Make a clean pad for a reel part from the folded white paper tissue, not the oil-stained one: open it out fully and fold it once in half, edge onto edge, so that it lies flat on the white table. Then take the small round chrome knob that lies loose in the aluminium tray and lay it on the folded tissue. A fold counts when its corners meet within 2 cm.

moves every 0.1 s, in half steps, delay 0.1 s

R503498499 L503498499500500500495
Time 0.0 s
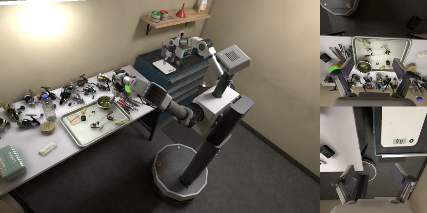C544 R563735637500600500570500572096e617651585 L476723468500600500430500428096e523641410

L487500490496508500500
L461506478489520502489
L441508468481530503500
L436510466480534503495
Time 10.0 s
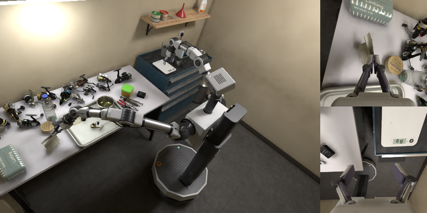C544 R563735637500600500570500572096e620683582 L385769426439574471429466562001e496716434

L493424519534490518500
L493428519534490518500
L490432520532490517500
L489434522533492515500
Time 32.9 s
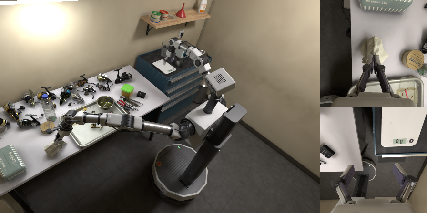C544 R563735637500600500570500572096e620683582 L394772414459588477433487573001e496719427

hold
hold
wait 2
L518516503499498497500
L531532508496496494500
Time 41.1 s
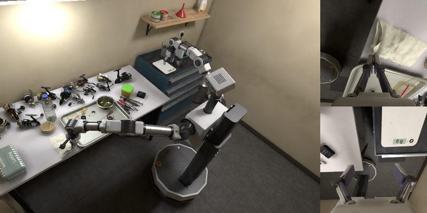C544 R563735637500600500570500572096e620683582 L416787418490599503407490536001e499717416

L492470482516468508500
L490472481514466508500
L492474482515466506500
L492476482515468506500
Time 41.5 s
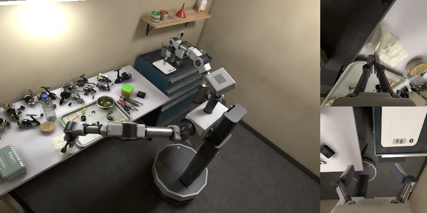C544 R563735637500600500570500572096e620683582 L413781415483598511402482512001e501716411

L491480479516468504500
L489482479514466503500
L489484479514466501500
L491484479514466501500
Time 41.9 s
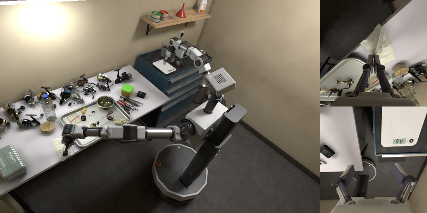C544 R563735637500600500570500572096e620683582 L411777411477596517403479488001e502717408

L492484482514470501500
L496488488510480502500
hold
hold
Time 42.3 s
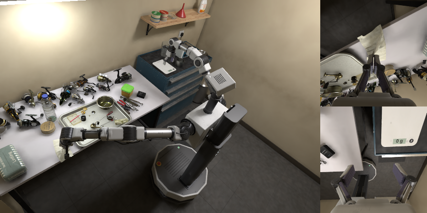C544 R563735637500600500570500572096e620683582 L408775407473594521408481467001e501720408

hold
hold
L499494514497484501500
L492490527497470501500
L490488537496462500500
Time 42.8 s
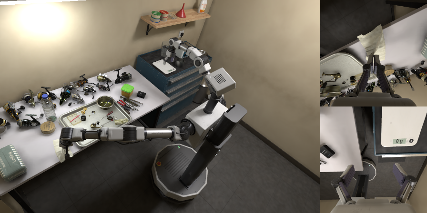C544 R563735637500600500570500572096e620683582 L408775408472594519409481463001e501719408

L490488537496462500500
L490490537497462501500
L488490536498460499500
L488488536498460499500
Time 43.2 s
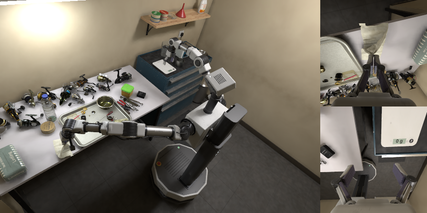C544 R563735637500600500570500572096e620683582 L404773416468594508424479439001e500715415

L488488536497462501500
L485496526500464504500
L481506516503464510500
L473518502507466516500
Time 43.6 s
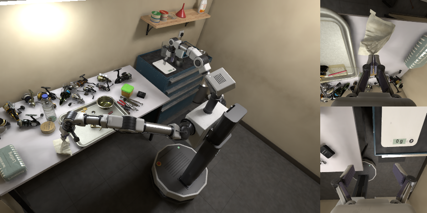C544 R563735637500600500570500572096e620683582 L401772422467594499440478423001e498715422

L467526491509470521500
L463530484511472521500
L462530481512472524500
L463530484511470526500
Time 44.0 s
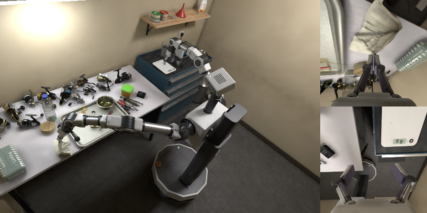C544 R563735637500600500570500572096e620683582 L394777421457590496461477411001e496720424

L466528482510472523500
L479518488507482516500
hold
hold
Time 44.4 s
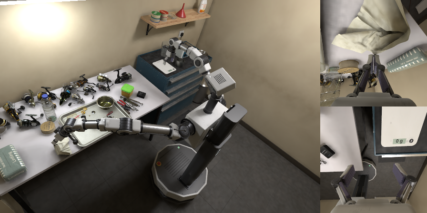C544 R563735637500600500570500572096e620683582 L387783418446584493481479404001e495726426

hold
hold
hold
L500498472493502506500
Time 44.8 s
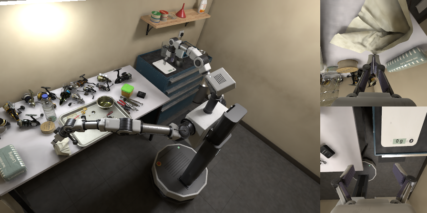C544 R563735637500600500570500572096e620683582 L386783417445583493481479404001e495726425

L497498443487504512500
L495498425483506515500
L493498424483506517500
L492496426483506517500
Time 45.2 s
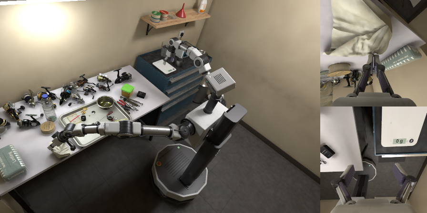C544 R563735637500600500570500572096e620683582 L385784407439578488480470407001e496726421

L492498426483506517500
L494498427483506517500
L500500429482506514500
L516510442484510498500
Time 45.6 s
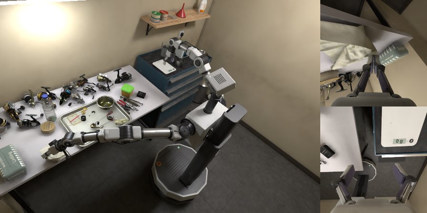C544 R563735637500600500570500572096e620683582 L383784390429568482480456413001e498730412

L532522461484514481500
L544530474486516471500
L546528481488516471500
L534516490494510483500
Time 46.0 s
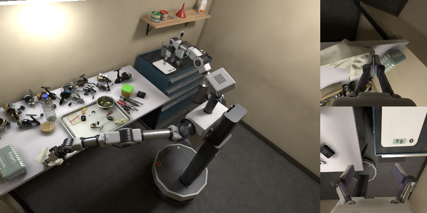C544 R563735637500600500570500572096e620683582 L388789384437576482466452419001e498732410

hold
L508498501499500497500
hold
hold
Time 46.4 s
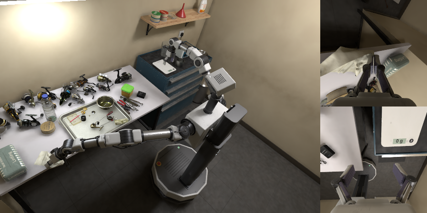C544 R563735637500600500570500572096e620683582 L390791383441579482460452422001e498732409

hold
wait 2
L506496500500500500514
hold
hold
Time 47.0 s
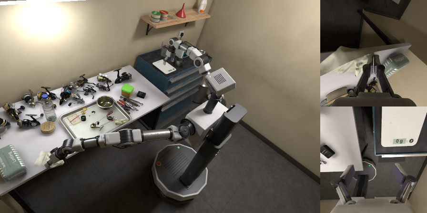C544 R563735637500600500570500572096e620683582 L390791383441579482460453421002e498732409

hold
L506492502500500500503
L510468506
L516440513
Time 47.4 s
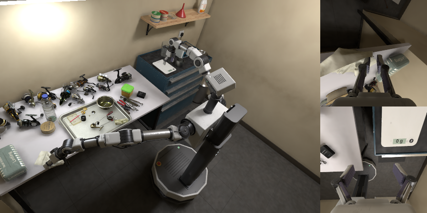C544 R563735637500600500570500572096e620683582 L390791383441579482460453421018e498732409

L523432524507494498500
L524440533513486494500
L523460541518478492500
L520474547521474489500
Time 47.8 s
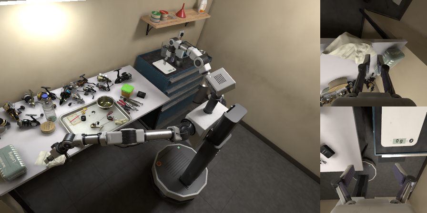C544 R564735637500600500570500572096e620683582 L393779388444581483464458417018e501721406

L522480547524472488500
L522480549526472489500
L522480547526472489500
L521480545524474488500
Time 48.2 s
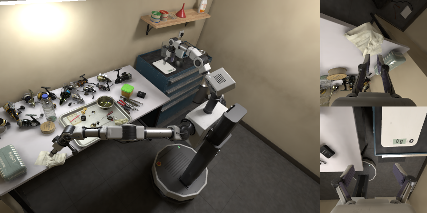C544 R563735637500600500570500572096e620683582 L396775397453588487479475405018e500718412

L516486530516482491500
hold
L507498503
hold
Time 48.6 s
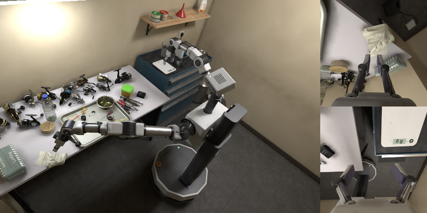C544 R563735637500600500570500572096e620683582 L398773402459591491488485402018e499718414

hold
L507500494490520498500
L509502488480544496503
L513504484468568494500
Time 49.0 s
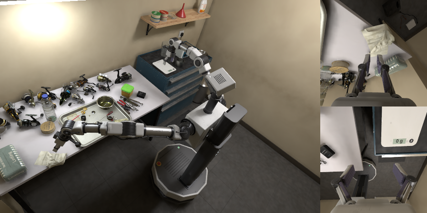C544 R563735637500600500570500572096e620683582 L398773402459591491484483403018e499718414

L514504480461584491503
L516504476454598491500
L517506474451604489500
L517508474449606488500
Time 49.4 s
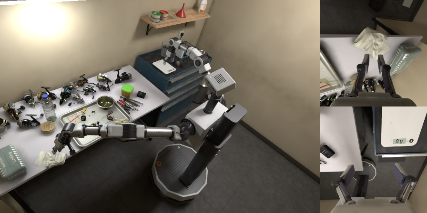C544 R563735637500600500570500572096e620683582 L400775398459591490436464432023e501718410

L514506475449606487503
L514506475449606487500
L516506476449608487500
L517506474451606487500
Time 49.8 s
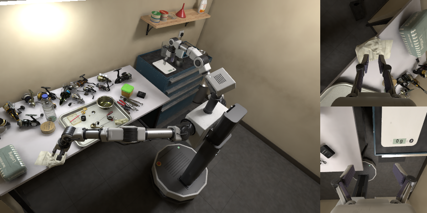C544 R563735637500600500570500572096e620683582 L402777393460591489409460507026e502718406

L517506474453600488500
L515506478458590488500
L513504484463576490503
L511502487472556495500
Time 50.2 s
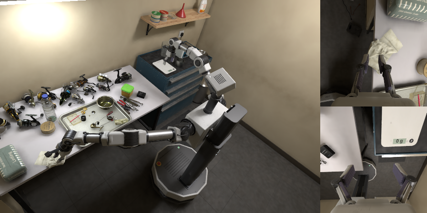C544 R563735637500600500570500572096e620683582 L404779388460591488435481574026e505719401

L509500493480538501500
L508498497490518503500
hold
L504496500499500502500
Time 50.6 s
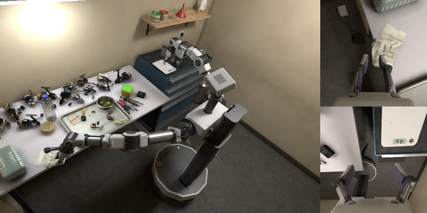C544 R563735637500600500570500572096e620683582 L405779386457589487460494591029e507719396

hold
hold
L506498500500500500500
L503506499
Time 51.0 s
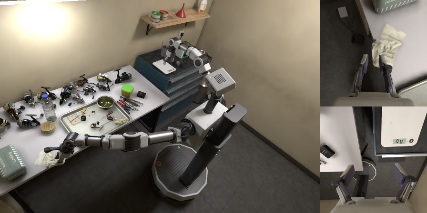C544 R563735637500600500570500572096e620683582 L405779386457589487460494591029e507719396

L494520498
L487532495
L485536494
L488534493
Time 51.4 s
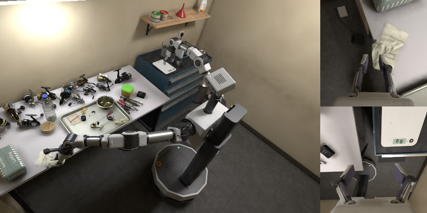C544 R563735637500600500570500572096e620683582 L403783385457589487460494591029e504721400

L491526494
L495516496
hold
hold
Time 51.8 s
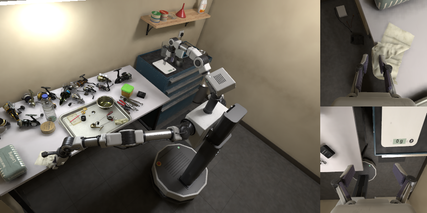C544 R563735637500600500570500572096e620683582 L400790384457589487460494591029e500727406

hold
L506496500500500500471
hold
hold
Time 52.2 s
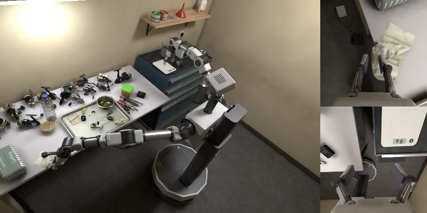C544 R563735637500600500570500572096e620683582 L400790384457589487460494591026e500727406

hold
hold
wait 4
L502470511502498501500
L498444523504496501500
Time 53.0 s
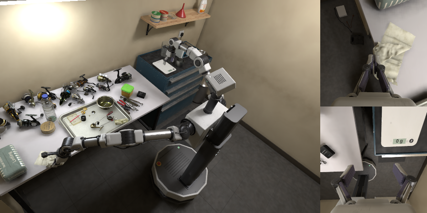C544 R563735637500600500570500572096e620683582 L400790384457589487460494591001e500727406

L497426531504496501500
L498426532504496501500
L502426529503496503500
L504428527503496503500
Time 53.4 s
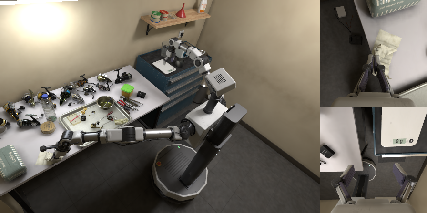C544 R563735637500600500570500572096e620683582 L398778389457589488458492590001e500723409

L509428527503496503500
L507432526503496503500
L506454517
L506480507
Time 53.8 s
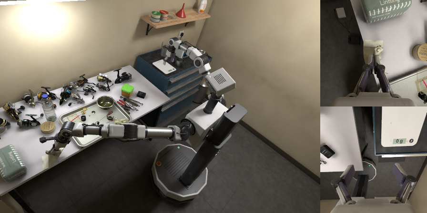C544 R563735637500600500570500572096e620683582 L398764394455588488455489589001e502715410

hold
hold
hold
hold
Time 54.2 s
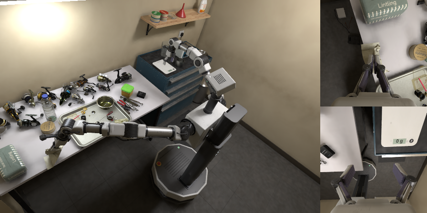C544 R563735637500600500570500572096e620683582 L398762395455588488455489589001e502714410

hold
hold
hold
hold
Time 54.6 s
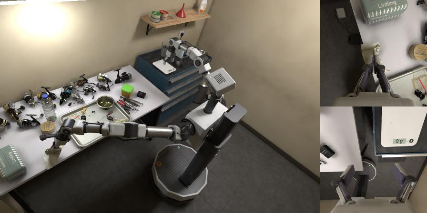C544 R563735637500600500570500572096e620683582 L399762395455588488455489589001e502714410

hold
hold
hold
hold
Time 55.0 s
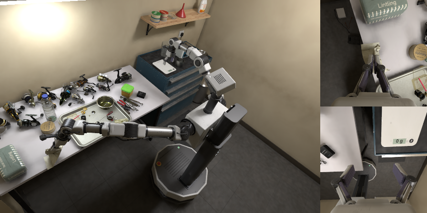C544 R563735637500600500570500572096e620683582 L399762395455588488455489589001e502714410

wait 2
R503496499 L506494500
R503486499e495498502 L506484500e496494505
R504476500e495484502 L506472500e495482507
R504464500e495470502 L506460500e495468507
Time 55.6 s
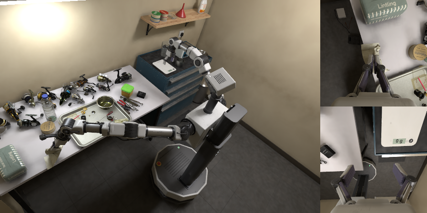C544 R563733637500600500570500572096e620681582 L398759395455588488455489589001e502712410

R504456500e494464504 L506454500e495462507
R503446499e494462504 L506444500e495458507
R503444499e494464504 L504442501e496458509
R504448500e494464504 L506446502e494460509
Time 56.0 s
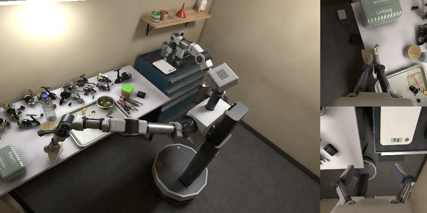C544 R563724637500600500570500572096e620675582 L399751395455588488455489589001e502705410

R504454500e494464504 L506454500e495462507
R504456500e494464504 L506454500e496460505
R503454499e494462504 L506452500e496460505
R503454499e495462502 L506452500e496458505
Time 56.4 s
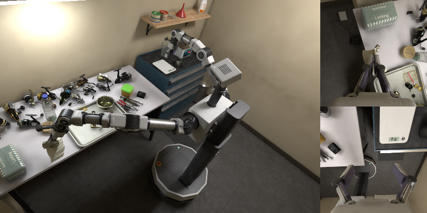C544 R563714637500600500570500572096e620666582 L398741395455588488455489589001e502697411

R504454500e495462502 L506452500e496460505
R504454500e494462504 L506452500e496460505
R504456500e494462504 L506454500e496460505
R504456500e494462504 L506454500e496460505
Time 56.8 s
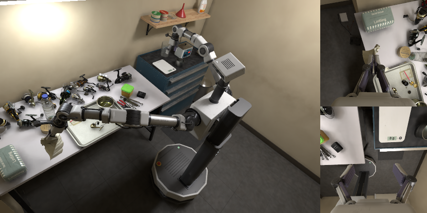C544 R563705637500600500570500572096e620657582 L398732395455588488455489589001e502687411

R504454500e494462504 L506452500e496458505
R504452500e494462504 L506452500e496460505
R503450499e494462504 L506448500e496458505
R503452499e494462504 L506448500e496458505
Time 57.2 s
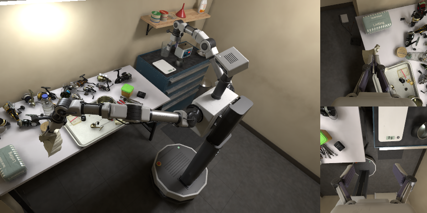C544 R563696637500600500570500572096e620648582 L398723395455588488455489589001e502678411

R504454500e495462502 L506450500e496458505
R504454500e495462502 L506452500e496458505
R504452500e495462502 L508452501e496458505
R504456500e495462502 L508454501e496460505
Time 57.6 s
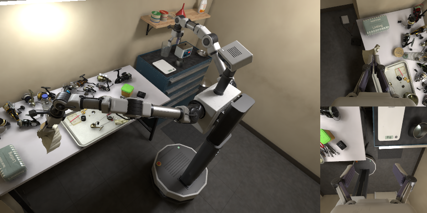C544 R563687637500600500570500572096e620638582 L398714395455588488455489589001e502669411

R505462498e495462502 L506460500e497460503
R505474498e495470502 L506472500e497470503
R503484499e494486504 L506484500e497484503
Re494502504 Le496498505
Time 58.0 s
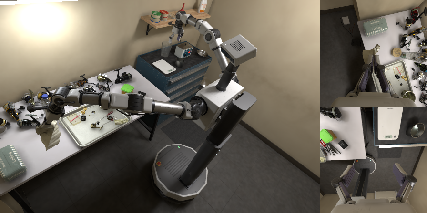C544 R563680637500600500570500572096e620628582 L398707395455588488455489589001e502659410

hold
R504500500
hold
hold
L508496501
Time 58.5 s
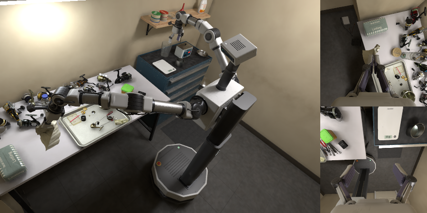C544 R563680637500600500570500572096e620628582 L398707395455588488455489589001e502659410

hold
hold
hold
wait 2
R505510493495500502500 L517496524508494501500
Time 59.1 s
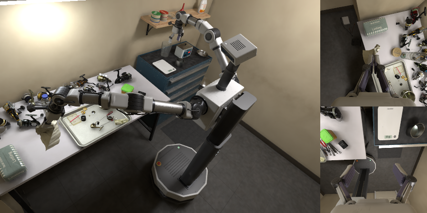C544 R563680637500600500570500572096e620628582 L398707395455588488455489589001e502659410

R503522486489502502497 L526498549518488503500
R504532478482504502500 L537496577526480504500
R505538472480504503497 L545496593533476504500
R502546467474504505500 L551496610539472500500
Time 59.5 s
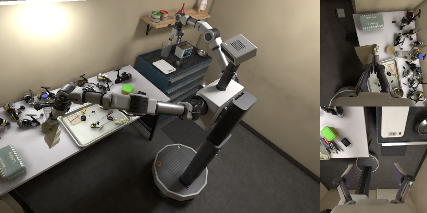C544 R563685634499600492571506570092e621629583 L402707406454588495447477582001e506655405

R502552462470506505497 L558498626546466499500
R502556456466508504500 L564500639552460493500
R504556452464508503497 L569500647554458489500
R503554448464510505500 L573500649556456483500
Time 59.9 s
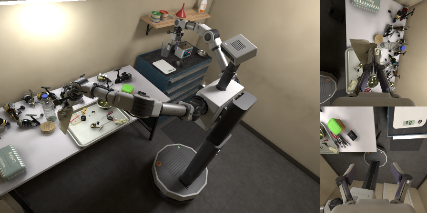C544 R563696626496596472574522564086e621631585 L413707431454588510429457556001e512650398

R505550448463512507497 L576498646553454480500
R505544448462514504500 L576498641553454474500
R504542450462514504497 L578498636550454470500
R502538451464514505500 L577500631547452467500
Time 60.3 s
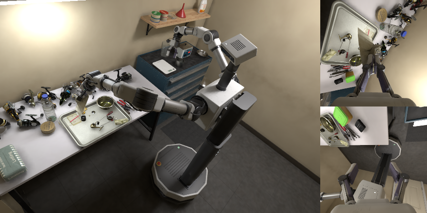C544 R563706615490585449578539550080e621634588 L427707460460588527412455514001e513643402

R502534451464516505497 L579500628544450464500
R503530454464518503500 L580500619541450460500
R504528457464518503497 L581498616538450457500
R503524458464518503500 L582500609535450454500
